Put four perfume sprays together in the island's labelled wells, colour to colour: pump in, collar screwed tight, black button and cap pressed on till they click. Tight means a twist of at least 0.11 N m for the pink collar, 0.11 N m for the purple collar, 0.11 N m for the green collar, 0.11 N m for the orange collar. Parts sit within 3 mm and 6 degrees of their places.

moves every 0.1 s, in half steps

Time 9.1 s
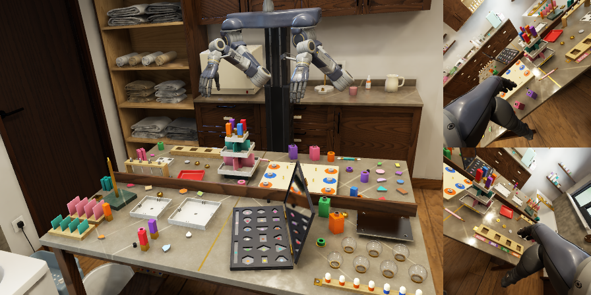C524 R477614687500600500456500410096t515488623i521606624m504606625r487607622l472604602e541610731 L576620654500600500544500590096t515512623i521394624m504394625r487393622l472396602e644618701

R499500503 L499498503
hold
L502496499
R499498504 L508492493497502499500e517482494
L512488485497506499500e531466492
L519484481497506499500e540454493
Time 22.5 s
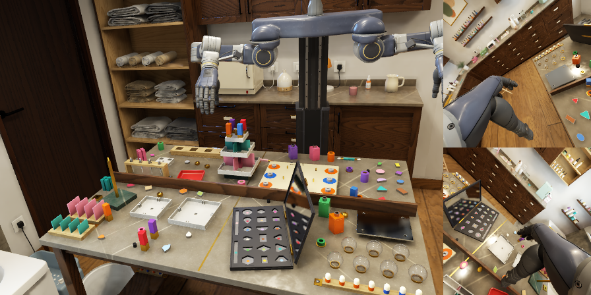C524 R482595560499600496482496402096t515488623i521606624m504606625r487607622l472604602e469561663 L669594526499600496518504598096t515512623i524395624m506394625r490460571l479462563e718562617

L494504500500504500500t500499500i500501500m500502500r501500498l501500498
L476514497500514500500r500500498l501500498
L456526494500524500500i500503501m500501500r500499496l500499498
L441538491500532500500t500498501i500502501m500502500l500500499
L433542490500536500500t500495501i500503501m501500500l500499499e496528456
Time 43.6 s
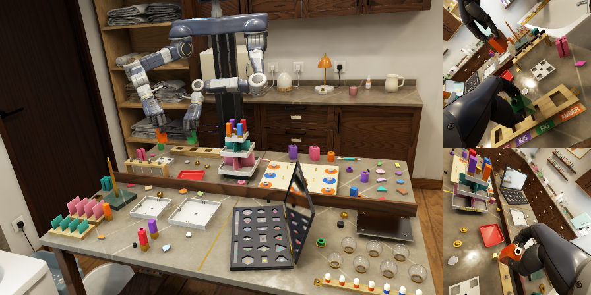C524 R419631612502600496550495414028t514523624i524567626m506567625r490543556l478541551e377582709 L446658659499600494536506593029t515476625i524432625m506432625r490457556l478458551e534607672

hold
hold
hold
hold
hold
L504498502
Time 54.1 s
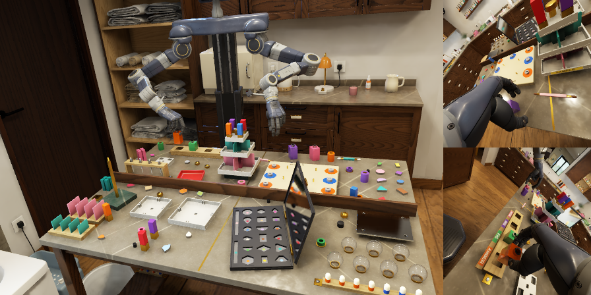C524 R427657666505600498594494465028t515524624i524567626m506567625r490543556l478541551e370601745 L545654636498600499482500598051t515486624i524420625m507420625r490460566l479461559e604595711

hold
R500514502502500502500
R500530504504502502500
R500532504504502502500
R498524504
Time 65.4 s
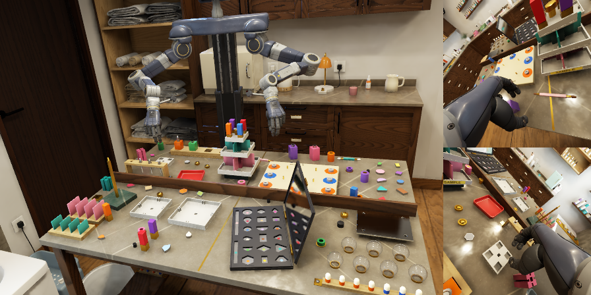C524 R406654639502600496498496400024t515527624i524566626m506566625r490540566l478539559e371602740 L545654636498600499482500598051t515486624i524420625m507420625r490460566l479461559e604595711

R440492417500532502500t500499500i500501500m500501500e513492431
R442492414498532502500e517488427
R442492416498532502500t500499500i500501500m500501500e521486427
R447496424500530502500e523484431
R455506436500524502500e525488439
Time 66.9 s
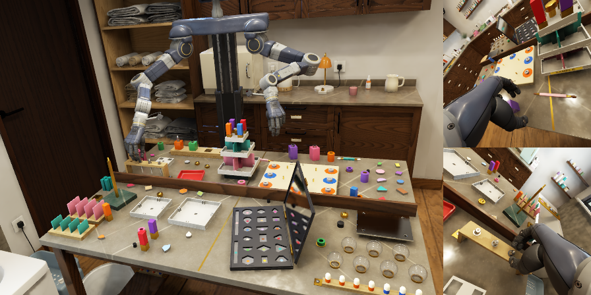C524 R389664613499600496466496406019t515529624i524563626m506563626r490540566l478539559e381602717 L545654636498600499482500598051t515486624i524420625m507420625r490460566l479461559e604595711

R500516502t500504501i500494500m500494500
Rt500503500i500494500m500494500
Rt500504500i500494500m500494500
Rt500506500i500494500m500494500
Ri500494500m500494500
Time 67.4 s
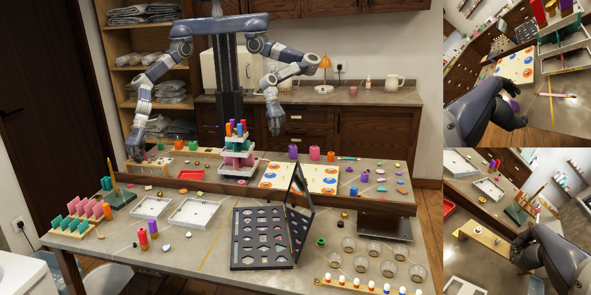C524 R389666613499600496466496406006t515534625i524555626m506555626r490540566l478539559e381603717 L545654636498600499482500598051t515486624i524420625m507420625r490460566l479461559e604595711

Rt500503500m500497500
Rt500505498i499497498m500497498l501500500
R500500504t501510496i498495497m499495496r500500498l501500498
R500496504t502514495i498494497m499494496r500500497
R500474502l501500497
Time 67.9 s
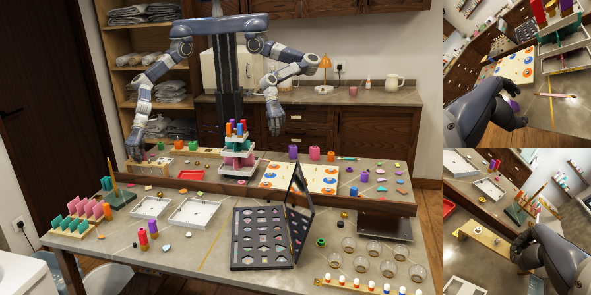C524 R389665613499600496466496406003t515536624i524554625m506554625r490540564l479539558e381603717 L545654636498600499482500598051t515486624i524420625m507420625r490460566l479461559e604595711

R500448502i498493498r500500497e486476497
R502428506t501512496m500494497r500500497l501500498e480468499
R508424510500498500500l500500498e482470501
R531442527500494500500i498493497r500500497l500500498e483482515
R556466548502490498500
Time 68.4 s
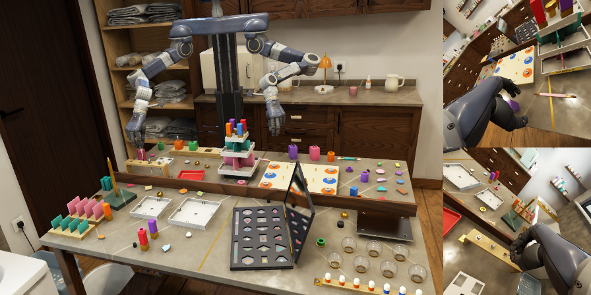C524 R394649617499600496468495405002t515536624i524553626m506554625r490540560l479539554e376597719 L545654636498600499482500598051t515486624i524420625m507420625r490460566l479461559e604595711

R573482561502488498500r500501497l500501498
R581490568502486498500
R583494570502484498500e493514528
R583494570502484498500t500512496r499501499l500501498e495510524
R583494570502484498500e499512520
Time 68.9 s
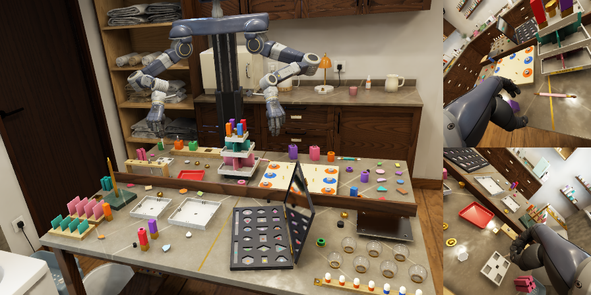C524 R416646635501600497482497402002t515536624i524553625m506554625r490541557l478541552e374600727 L545654636498600499482500598051t515486624i524420625m507420625r490460566l479461559e604595711

R585494570502486498500e503514514
R585494570502486498500r500501499l500501499e504514508
R583494570502484498500e506514504
R581494568504484498500e510514498
R577496567504486498500e512514493
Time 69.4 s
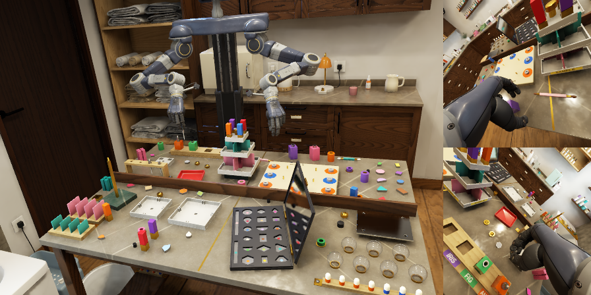C524 R439644654503600499496499400002t515536624i524553625m506554625r490542556l478542551e376605730 L545654636498600499482500598051t515486624i524420625m507420625r490460566l479461559e604595711

R558506551502490498500e512514495
R537516532502494498500
R519512515
hold
hold
R498500502
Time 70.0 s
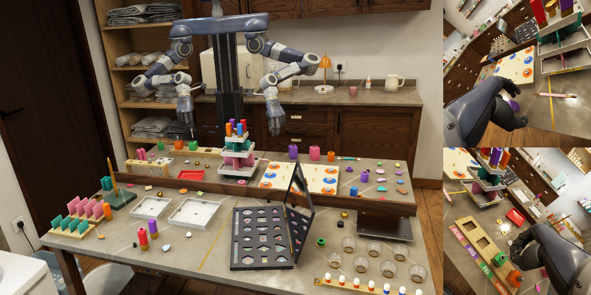C524 R446647660504600500499500400002t515536624i524553625m506554625r490542556l478542551e378607729 L545654636498600499482500598051t515486624i524420625m507420625r490460566l479461559e604595711

R498502502498500500500
R498508502494500504500
R500514502492500506500
R500524504494500504500
R500534504498500502500
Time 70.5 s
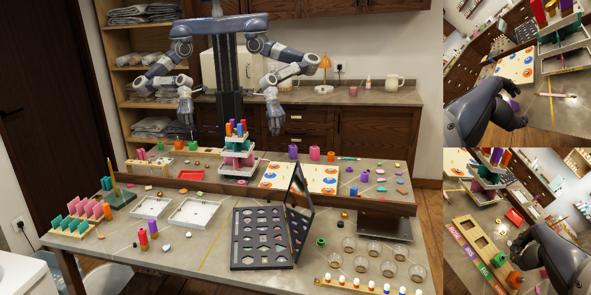C524 R446650660501600496500496400002t515536624i524553625m506554625r490542556l478542551e379609731 L545654636498600499482500598051t515486624i524420625m507420625r490460566l479461559e604595711

R500542502
R498548500
R498548502e504510510
R500542504e502506508
R500524502
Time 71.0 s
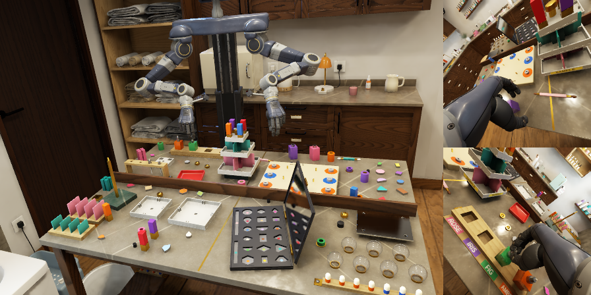C524 R446663660500600496500496400002t515536624i524553625m506554625r490542556l478542551e380612734 L545654636498600499482500598051t515486624i524420625m507420625r490460566l479461559e604595711

hold
hold
Rt500509497i498495498m500496498r500501500
R498500502500498500500t500503499i499498499m500499499
Rt500499500i500501500m500501500r500499500
Rt500498500i500502500m500502500r500499500
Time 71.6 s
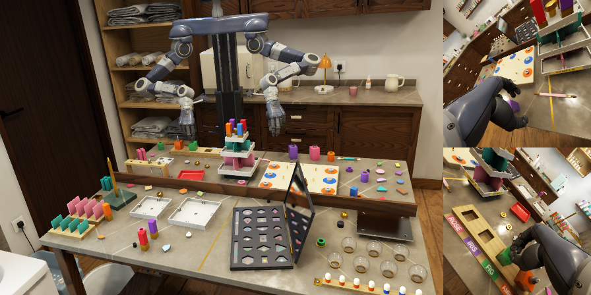C524 R446663660500600496500496400004t515535624i524554625m506554625r490543556l478542551e380612734 L545654636498600499482500598051t515486624i524420625m507420625r490460566l479461559e604595711

Rt500497500i500503500m500503500
Rt500496500i500504500m500504500
Rt500493500i500511500m500510500r500500503l500498503
Rt500496500i500509500m500508500r500499503l500499503
Ri500506500m500505500r500499507l501498506
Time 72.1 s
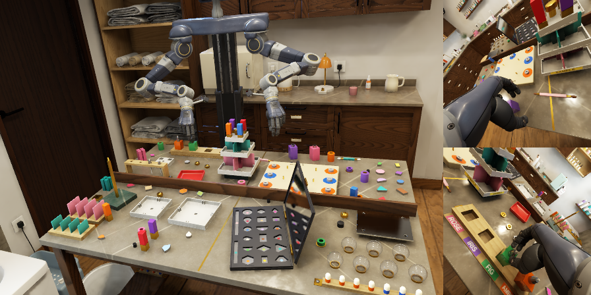C524 R445664660500600496500496400020t515529624i524564626m506564625r490541558l478540553e380612734 L545654636498600499482500598051t515486624i524420625m507420625r490460566l479461559e604595711

R500492502l501499503 L506498500
R500472502l501498503 L526500491
R492458492r500500502l501499503 L549500482498498500500e513482515
R471460469r500500502 L573502475498496498500e517476521
R452468446t500499500m500501500r500500502l500500502 L587502468498496498500e517476521
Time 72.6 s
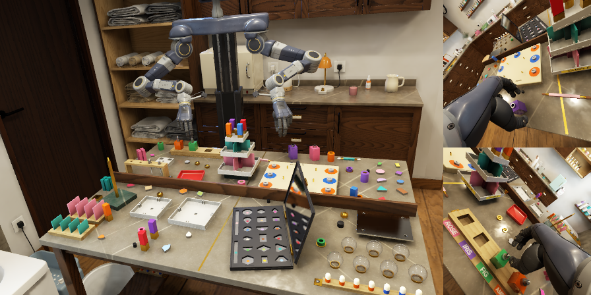C524 R444658658500600496501496400022t515528624i524565626m506565625r490540564l479538558e378609732 L552654633498600499482501598051t515486624i524420625m507420625r490460566l479461559e607592714

R441476433 L592502464498496498500e515474517
R437480429i500501500r500500501l500501501 L594502462498496498500e513476513
R433480427m500501500 L594500464496496498500e508476508
R435480429 L593502466496496498500
R435480429 L585508470
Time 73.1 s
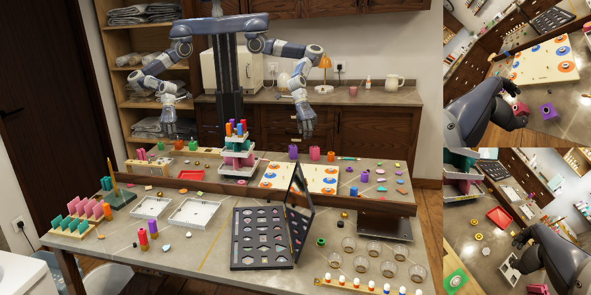C524 R427651639500600496501496400023t515528624i524566626m506566625r490540566l479539559e374599726 L578655622500600497478503597051t515486624i524420625m507420625r490460566l479461559e610585718

R435480429t500499500i500501500m500501500e497466468 L567518475498498498500
R435480429e500466464 L535534486
R435480429m500501500e504470464 L508542498
R437482431t500499500e510474462 L498524502
R441482437i500501500m500501500e514478461 L498506504
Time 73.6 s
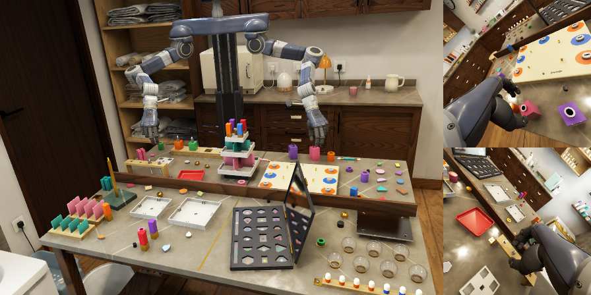C524 R408646616501600496501496400025t515527624i524567626m506567625r490540566l479539560e375590717 L590663617501600496477504597051t515486624i524420625m507420625r490460566l479461559e609588716

R452484450
R466488465
R483494485
hold
hold
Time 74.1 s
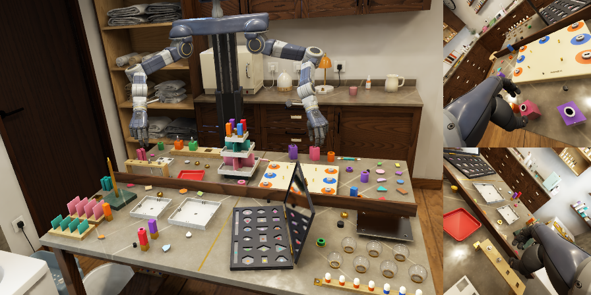C524 R401644608501600496501496400027t515526624i524568626m506568625r490540566l479539560e377588712 L590663618501600496477504597051t515486624i524420625m507420625r490460566l479461559e609588717

hold
R500500502
hold
L500506502
L502518504
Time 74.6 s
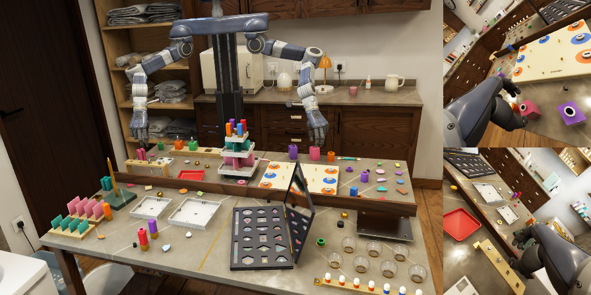C524 R401644608500600496500496400027t515526624i524568626m506568625r490540566l479539560e377588712 L590664618501600496477504597051t515486624i524420625m507420625r490460566l479461559e609589717

L500528504
L500534502t500498500i500502500m500501500
L500534502t500495500i500505500m500505500e492518490
L498532502t500495500e492516490
L498518502500498500500t500495500i500505500m500504500e494510494
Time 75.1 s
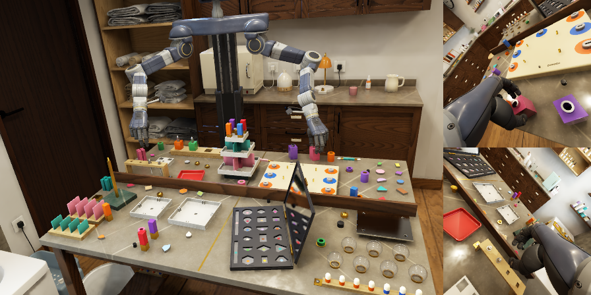C524 R401644608500600496500496400027t515526624i524568626m506568625r490540566l479539560e377588712 L590673618501600496477504597044t515483624i524424625m507424625r490460566l479461559e607593716

Lt500496500i500505500m500504500
L500500502t500496500m500504500
Lt500496500i500504500m500504500
Lt500496500i500504500m500504500
Lt500496500i500504500m500504500
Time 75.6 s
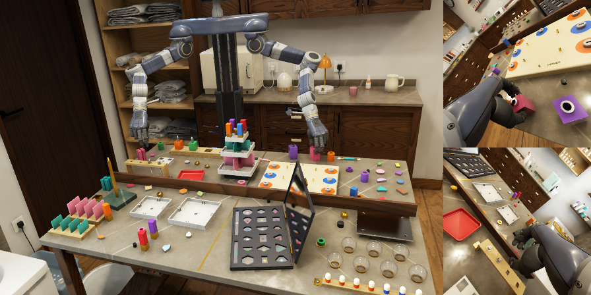C524 R401644608500600496500496400027t515526624i524568626m506568625r490540566l479539560e377588712 L590674618501600496476504597032t515477625i524431625m507430625r490460566l479461559e606594715

Lt500500499i500504500m500504500
Lt500497499i500501500m499500500
Lt501488498i499504499m499503499r500500498l500499499
L498480504t502479495i499507498m499506497r500500497l501500497
L498456504t502478494i499510497m500509496
L500428502t502479494i499512497m500511496r500500497l501499497
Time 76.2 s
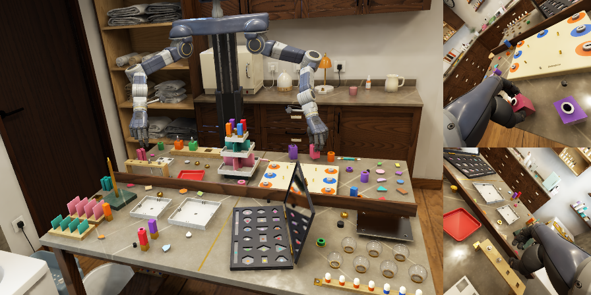C524 R401644608500600496500496400027t515526624i524568626m506568625r490540566l479539560e377588712 L590670618501600496476504597029t515475624i524431625m506431625r490460563l479461557e607592716

L498408502r500500497l501499497e518446501
L488406505500502500500t501479494m500510497e518440503
L474418509500504500500r500500497l500500498e512452501
L451442514500508500500e506470498
L429464519500512500500i498511497r500499497l500500498e502484492
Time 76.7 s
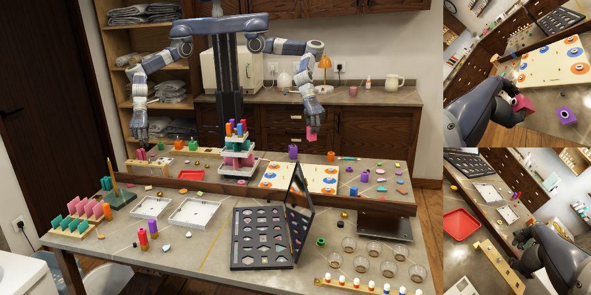C524 R401644608500600496500496400027t515526624i524568626m506568625r490540566l479539560e377588712 L585648619501600496479504598029t515475624i524432625m507431625r490460559l479460554e611579718

L413482524500514500500e497498486
L403492528500516500500
L397498531502516502500t502479494r500499499l500499499
L397500529502516502500e487518467
L395500529500516500500e484516461
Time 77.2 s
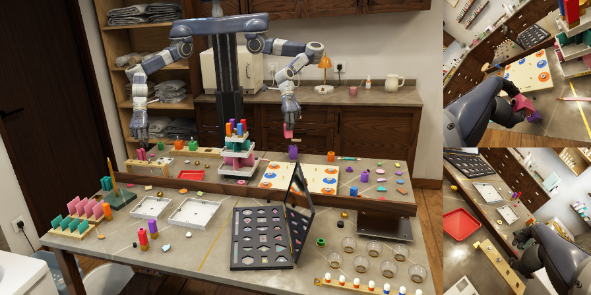C524 R401644608500600496500496400027t515526624i524568626m506568625r490540566l479539560e377588712 L561646626500600496492504600029t515475624i523431625m507431625r490459557l478460552e609582713

L397500529500516500500r500499499l500499499e478520455
L397500529500516500500e476520451
L397498529500516500500e470520445
L397498531502516502500e465520443
L397498529502516502500e459520440
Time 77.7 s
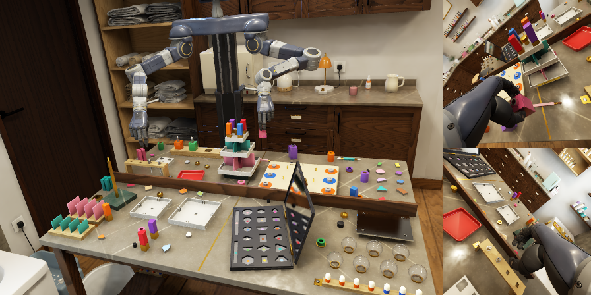C524 R401644608500600496500496400027t515526624i524568626m506568625r490540566l479539560e377588712 L530646634499600497509503600029t515475624i523431625m507431625r490458556l478458551e602587700

L397500529500516500500e451520436
L397498529500516500500e445520436
L397498531500516502500e439520439
L399500528500516500500e433518439
L401502528500516500500e429516443
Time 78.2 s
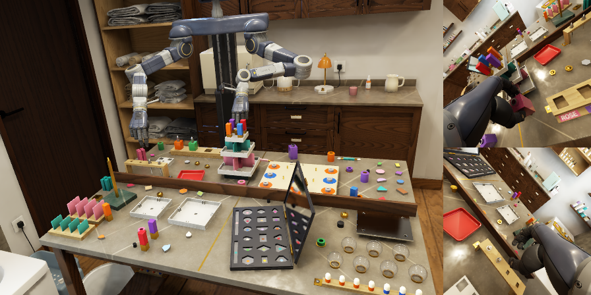C524 R401644608500600496500496400027t515526624i524568626m506568625r490540566l479539560e377588712 L502646641499600497524503597029t515475624i523431625m507431625r490458556l478458551e587593683

L407506526500516502500e428516453
L427522521500512502500e441518469
L449540516500508500500
L474552509
L492556504
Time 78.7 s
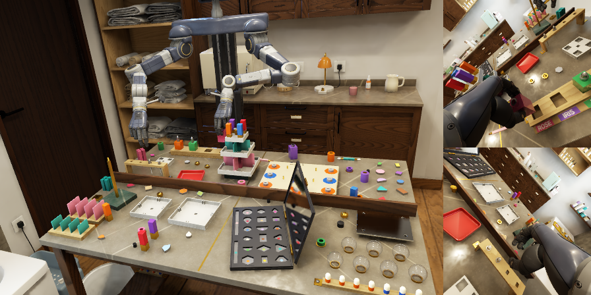C524 R400644608500600496500496400027t515526624i524568626m506568625r490540566l479539560e377588712 L484654646499600498533503594029t515475624i523431625m507431625r490458556l478458551e573599676

L502538502500500502500
L504514502
hold
hold
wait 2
L502498502
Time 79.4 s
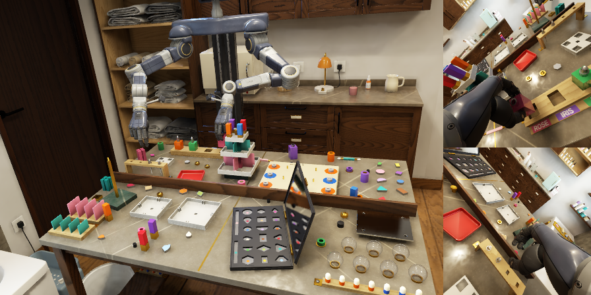C524 R400644608500600496500496400027t515526624i524568626m506568625r490540566l479539560e377588712 L484660646498600498533503594029t515475624i523431625m507431625r490458556l478458551e573601677

L504498502
hold
hold
L502510502
L502524502e498508504
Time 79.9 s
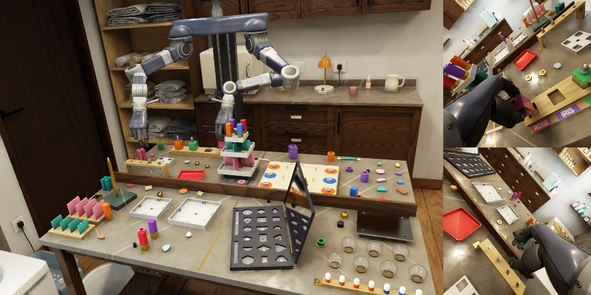C524 R401644608500600496500496400027t515526624i524568626m506568625r490540566l479539560e377588712 L484661646498600498533503594029t515475624i523431625m507431625r490458556l478458551e573602678

L502530504498500502500e498510506
L502530504
L504526502
L502518502
L502510502
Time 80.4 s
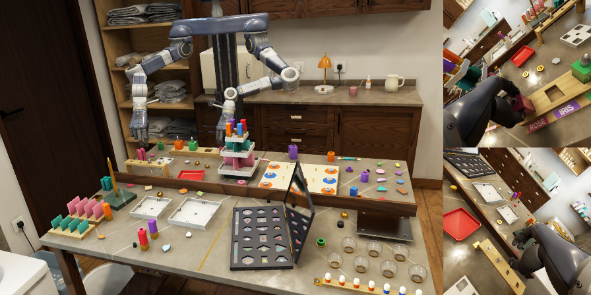C524 R401644608500600496500496400027t515526624i524568626m506568625r490540566l479539560e377588712 L485668646497600497533504594029t515475624i523431625m507431625r490458556l478458551e573605680

hold
hold
hold
L500508502
L500518502
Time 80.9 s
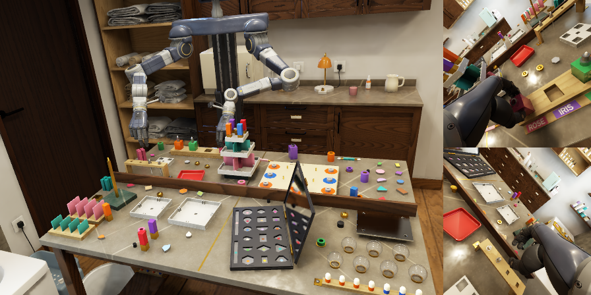C524 R401644608500600496500496400027t515526624i524568626m506568625r490540566l479539560e377588712 L485670646497600497533504594029t515475624i523431625m507431625r490458556l478458551e573605680

L500518502t503479494m499510497r499499499
L502514502
L502508502
L502502502
hold
hold
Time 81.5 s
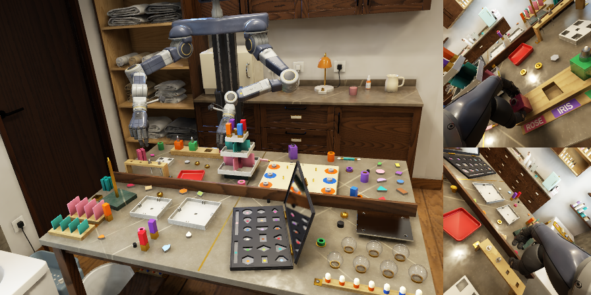C524 R400644608500600496500496400027t515526624i524568626m506568625r490540566l479539560e377588712 L485672646497600497533504594029t516475624i523431625m506431625r490457556l478458551e572607681

Lt501489498i500506499m500505499
L502500502500498500500t499500500i500501500m500501500
Lt500501500i500498500m500498500
Lt500502500i500497500m500497500
Lt500503500i500496500m500496500
Lt500505500i500495500m500495500r500501502l500501501
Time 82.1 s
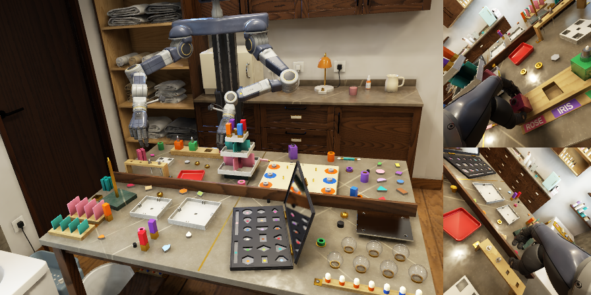C524 R400644608500600496500496400027t515526624i524568626m506568625r490540566l479539560e377588712 L485673646497600497532504595036t515479624i524428625m506427625r490457556l478458551e572607681

Lr500502506l501503503
Lr500501504l500501504
L500494502r501502504l501501503
L500474502r500501505l501500506e501484488
L504452500
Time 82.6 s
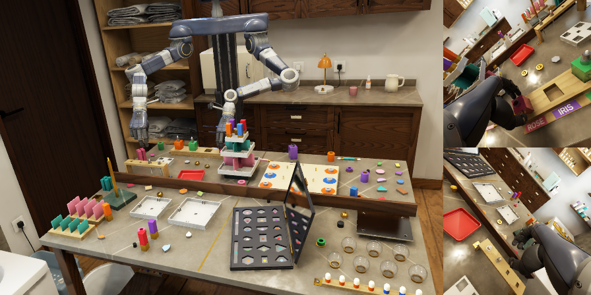C524 R401644608500600496500496400027t515526624i524568626m506568625r490540566l479539560e377588712 L485669646497600497532504595043t515482624i524424625m506424625r490460563l479461557e573606680

L524446497500498500500r500499503
L548452490500494500500t500501500i500499500m500499500r500500502
L575468485500488500500e555470522
L595484480500486500500t500502500i500498500m500498500r500500501e566470535
L603492477500484500500t500501500i500499500m500499500e566472543
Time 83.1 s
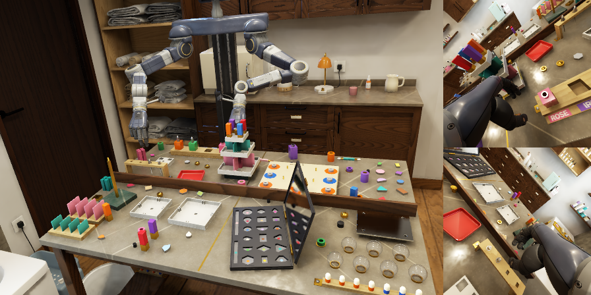C524 R401644608500600496500496400027t515526624i524568626m506568625r490540566l479539560e377588712 L503660641498600497523504597045t515483624i524423625m506423625r490460566l479461559e585599685

L603492475500484498500t500501500i500499500m500499500
L601492476500484498500t500501500i500499500
L601492476500484500500m500499500e552468550
L601492478500486500500t500501500i500499500e546462546
L601492478500484498500t500502500i500499500m500498500e540466544
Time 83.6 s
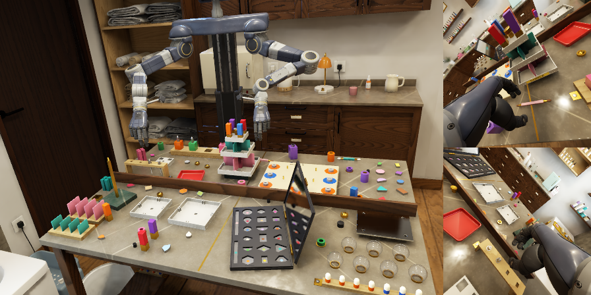C524 R401644608500600496500496400027t515526624i524568626m506568625r490540566l479539560e377588712 L531658634499600496509504600047t515484624i524422625m506422625r490460566l479460559e601590698

L603492475500484498500i500499500m500499500e534470543
L601492475498484500500i500498500m500499500e530468541
L601490475498484500500m500499500
L599492478500486498500t500501500
L593498478500486498500
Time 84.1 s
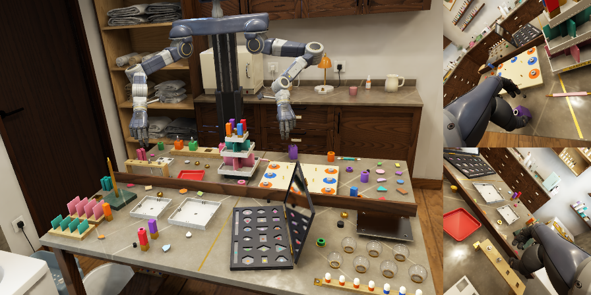C524 R401644608500600496500496400027t515526624i524568626m506568625r490540566l479539560e377588712 L556656628500600496496504600051t515486624i524420625m506420625r490460566l479460559e609582710

L577506483500488500500e509484516
L546526490500492500500e500504504
L516540497e494526498
L500530502e494524496
L498510504
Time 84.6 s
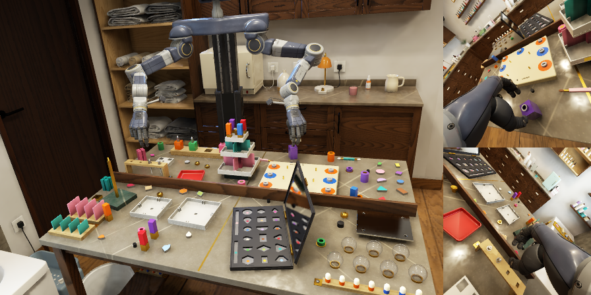C524 R401644608500600496500496400027t515526624i524568626m506568625r490540566l479539560e377588712 L567663625500600496489504599051t515486624i524420625m506420625r490460566l479460559e609583712

hold
hold
hold
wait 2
L498498500
hold
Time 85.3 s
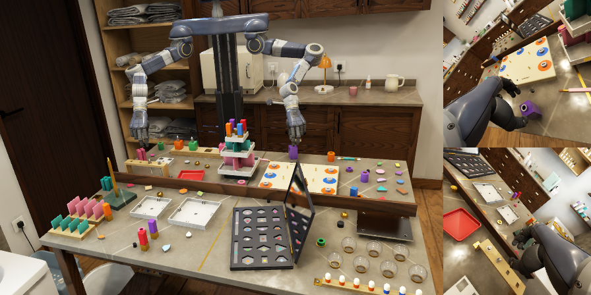C524 R401644608500600496500496400027t515526624i524568626m506568625r490540566l479539560e377588712 L567663625500600496489504599051t515486624i524420625m506420625r490460566l479460559e609584712

hold
hold
L500512504
L500524504500498500500
L500532502
L500534502t500495500i500504500m500504500
